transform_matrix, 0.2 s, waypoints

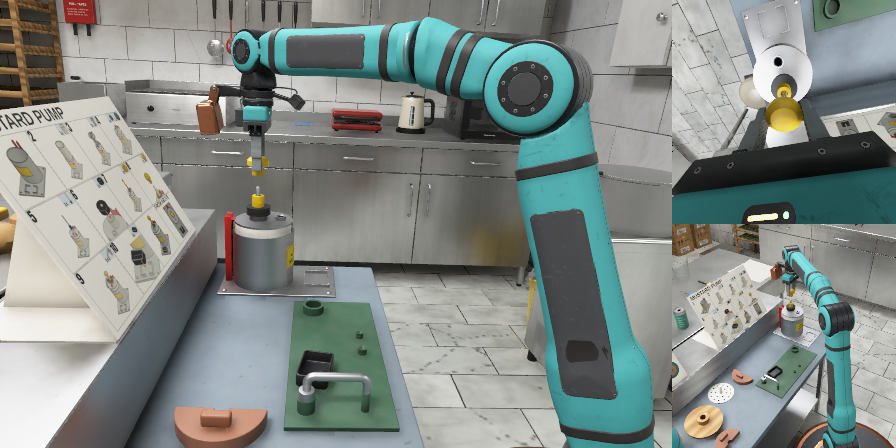R 430 -648 276, 0 0 -100, 34 94 0, 44. Camera 666 336 469, -38 -87 -31, -92 38 5
matrix: -0.940 0.340 -0.002 0.430 0.340 0.940 0.002 -0.648 0.003 0.001 -1.000 0.276; gripper: 0.044

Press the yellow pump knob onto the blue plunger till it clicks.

matrix: -0.943 0.333 -0.004 0.430 0.333 0.943 -0.004 -0.648 0.002 -0.005 -1.000 0.244; gripper: 0.033
